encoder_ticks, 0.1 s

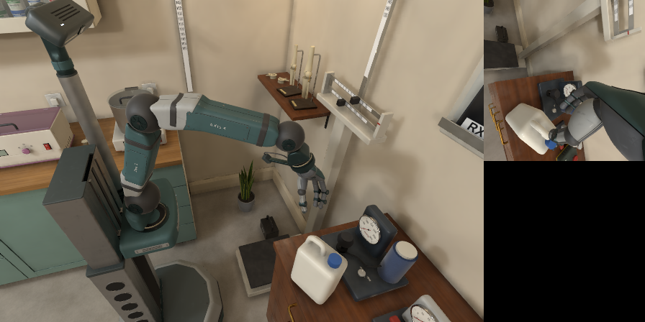R joints 24 10 91 49 -57, 544 -243 1163, -10 -51 -85, 89 33 -31, 45, tips 15 17 124, 21 77 125, 4 77 125. Torso joints 603. Camera 221 -652 1740, 21 73 -65, 96 -27 0
2327,2163,3085,2603,1397,45,15,17,124,21,77,125,4,77,125,603

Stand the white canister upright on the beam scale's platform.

2359,2199,3095,2562,1327,45,15,17,124,21,77,126,4,77,126,603
